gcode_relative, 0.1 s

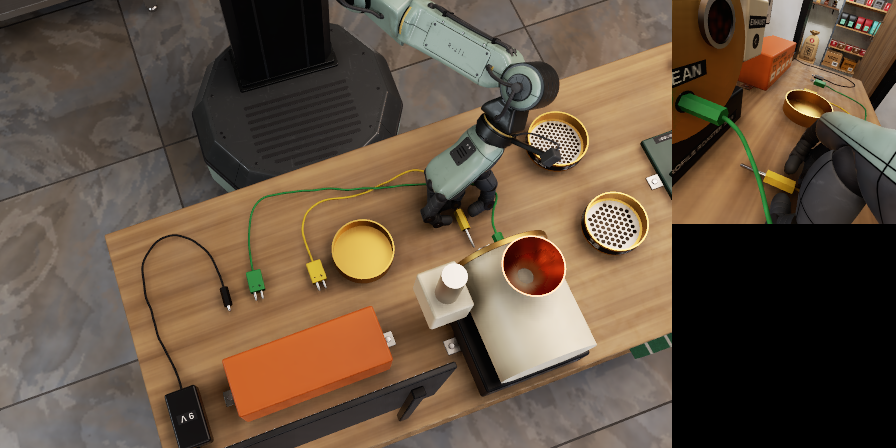R 649 147 -2, 34 1 -94, 4 -100 0, 15, tips 22 33 129, 23 80 131, 8 53 89, -13 48 80. Base. Camera 1010 -159 1187, -33 8 -94, 30 95 -2

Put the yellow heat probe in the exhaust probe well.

G91 G1 X0.0 Y0.0 Z0.0 A0.0 B0.0 C0.0 S7.9
